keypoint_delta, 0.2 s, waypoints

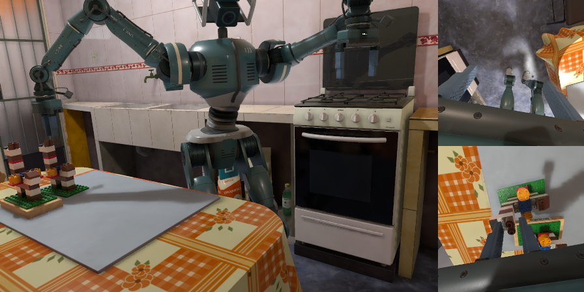R -625 188 1163, -1 100 0, 88 1 -48, 27. L 401 37 972, 0 100 0, -93 0 -37, 110. Base. Camera 411, -1 23 97, 100 6 0

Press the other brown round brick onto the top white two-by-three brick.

R527477505470499517533500483 L500500500
